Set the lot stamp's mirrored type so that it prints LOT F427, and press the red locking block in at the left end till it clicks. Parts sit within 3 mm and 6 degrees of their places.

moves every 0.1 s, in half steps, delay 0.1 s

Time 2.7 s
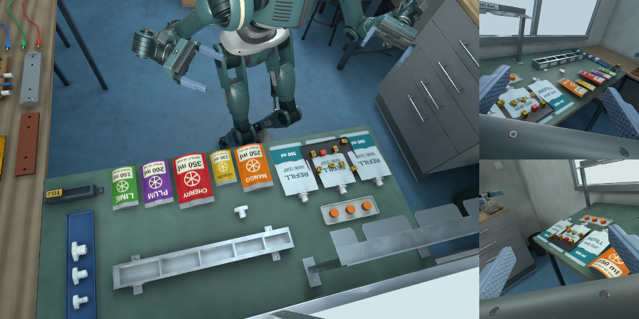C564 R496656391593507465465506407110e456695471 L619647412441506419419498559110e641701505

hold
R500494500 L500494500
R500480500e500482500 L500480500e502482500
R500464500e500464500 L500464500e500464500
R500454500e500454500 L500452500e502454500
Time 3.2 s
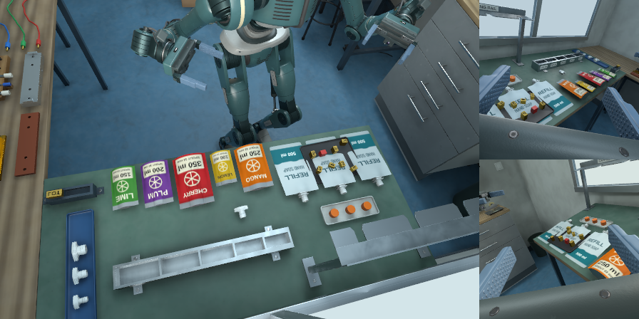C564 R496653391593507465465506407110e456694471 L619644412441506419419498559110e642699505

R500452500e498454498 L500452500e504454497
R500454500e498456498 L500456500e502456500
R500466500e505460503 L500466500e493462505
Re507476505 Le491478506
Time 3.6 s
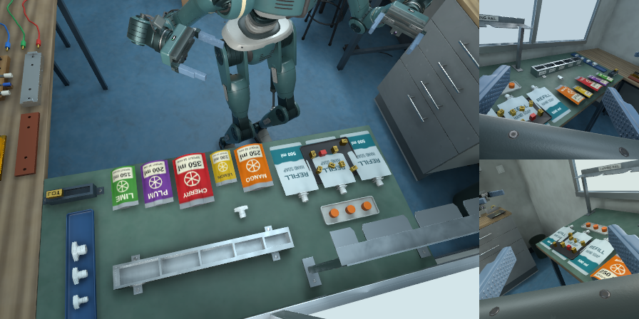C564 R496643391593507465465506407110e455684470 L619634412441507419419498559110e643689505

hold
hold
R500498500
hold
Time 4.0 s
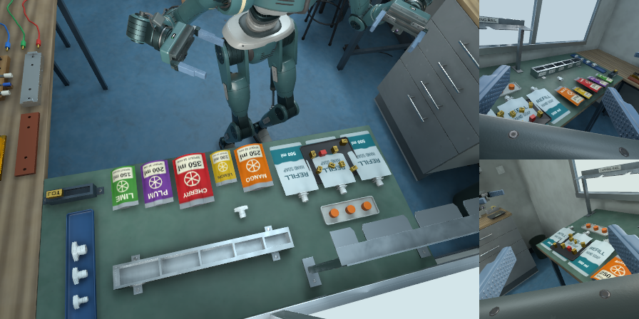C564 R496642391593507465465506407110e456681471 L619633412441506419419498559110e641687505

hold
R505502493
R511508484503502504500
R527518460505506507500
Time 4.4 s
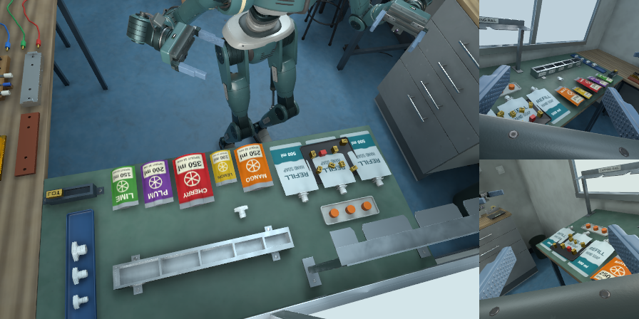C564 R496642390593507465465506407110e456681471 L619633412441506419419498559110e641687505

R543526439508510511500
R557534424509512513500
R566538420509514517500
R573540423512516518500
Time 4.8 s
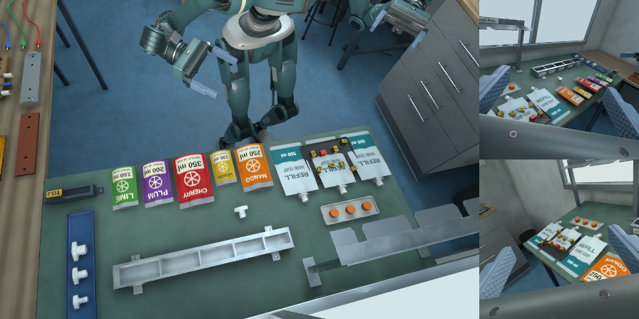C564 R506648378590517460458508410110e452681464 L619633412441506419419498559110e641687505

R578540428514518518500
R581540436514518518500
R587538443512518518500
R593538454512518520500e494488385
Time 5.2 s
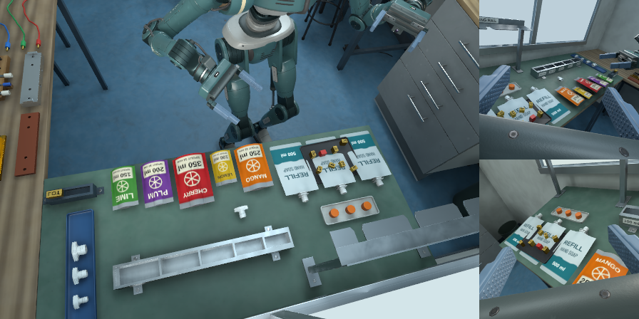C564 R523657364582533452447510416110e444677448 L619633412441506419419498559110e641687505

R599538463514518520500e523502375
R599536475514518520500e551514374 L500500500
R601534487514518520500e579524381
R602530499514518520500e608534394
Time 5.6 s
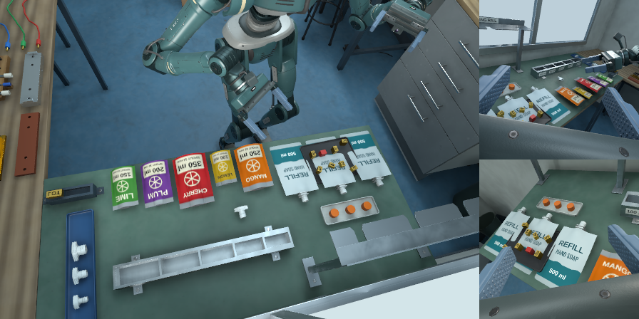C564 R543666358570548447436508424110e448677424 L619633412441506419419498559110e641687505

R604528511514518518500e630536414
R604526521514516518500e642534432
R602524531514514518500e642522446
R597518540513512516500e613486431
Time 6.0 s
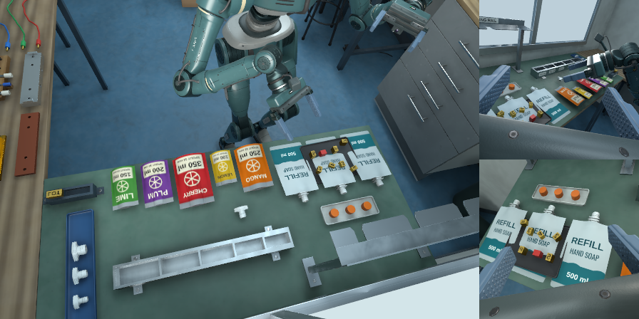C564 R564672360555562444426505433110e473684405 L619633412441506419419498559110e641687505

R592516543511512514500e585448412
R584514543509512515500e580438417
R576514545509510515500e587450445
R556510538508506511500e570468470
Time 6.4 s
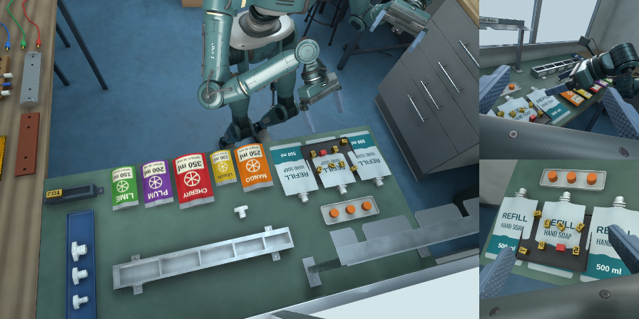C564 R582675369542571444420501441110e494677390 L618633412441506419419498559110e642687505

R531506525505504505500e540480484
R512502510
hold
hold
